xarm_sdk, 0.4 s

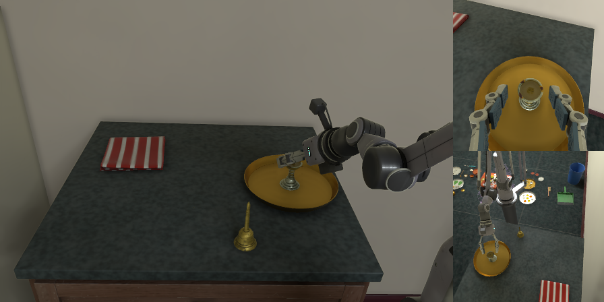R 291 -371 86, 58 -49 -65, -65 -76 -1, 63. Camera 104 352 531, 39 -77 -51, -88 -47 4
arm.set_servo_cartesian([290.7, -371.0, 86.0, -179.4, -49.3, -41.0])
arm.set_gripper_position(507)

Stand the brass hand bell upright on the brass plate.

arm.set_servo_cartesian([269.9, -293.8, 115.5, -179.4, -48.4, -30.0])
arm.set_gripper_position(459)
